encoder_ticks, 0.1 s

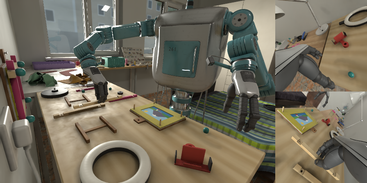R joints 86 38 -98 72 116 -47 -56, 564 -163 57, 0 0 -100, 25 97 0, 11, tips 15 34 124, 24 60 125, 7 59 125. L joints 16 27 -7 129 8 -103 45, 449 305 88, 0 -6 -100, -88 -48 3, 90, tips 15 6 125, 24 -100 125, 6 -99 125. Torso joints 280. Base. Camera 927 299 275, -77 -56 -30, -60 80 4
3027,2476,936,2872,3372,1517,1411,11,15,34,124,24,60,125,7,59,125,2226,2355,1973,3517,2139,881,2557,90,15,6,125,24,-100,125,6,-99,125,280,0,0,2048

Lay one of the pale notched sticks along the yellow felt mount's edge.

3048,2490,915,2927,3341,1550,1491,0,16,40,122,23,58,124,6,57,124,2225,2355,1973,3517,2139,881,2557,90,15,5,124,24,-100,125,6,-99,125,280,0,0,2048
